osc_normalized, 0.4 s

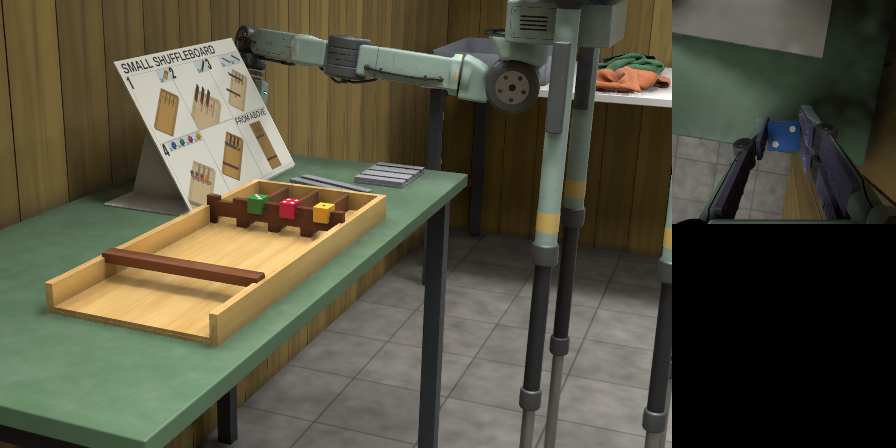R 893 -51 27, -5 30 -95, 98 18 0, 31. Base. Camera -248 1984 543, 38 -87 -30, -91 -41 1

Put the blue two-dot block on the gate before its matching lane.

[-0.261, 0.030, 0.189, 0.113, 0.018, -0.137, 0.98, 0.000, 0.000, 0.000]
